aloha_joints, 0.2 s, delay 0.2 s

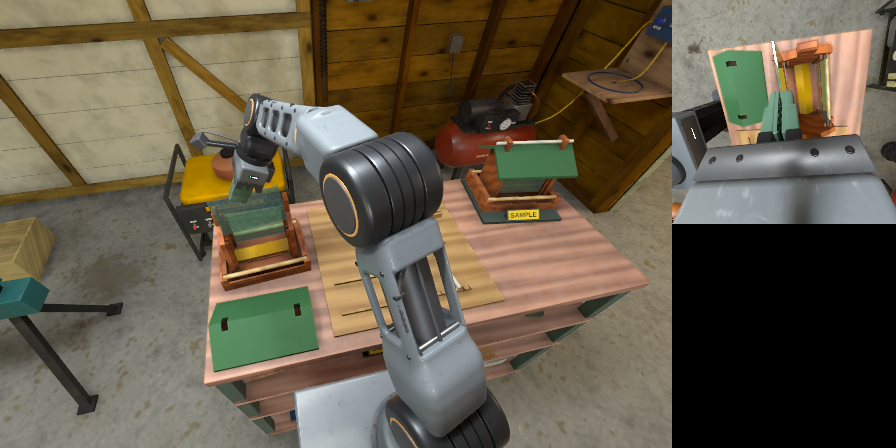R joints -19 30 80 30 66 -87, 542 254 1148, -4 48 -88, 100 8 0, 2. Torso joints 574. Base. Head -12 48. Camera 17 150 1600, 65 -14 -74, -21 -98 0
[-0.324, 0.520, 1.391, 0.531, 1.157, -1.524, 0.02, 0.574, 0.000, 0.000, 0.000, -0.210, 0.838]

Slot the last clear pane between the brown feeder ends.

[-0.322, 0.525, 1.405, 0.535, 1.141, -1.536, 0.00, 0.574, 0.000, 0.000, 0.000, -0.209, 0.838]
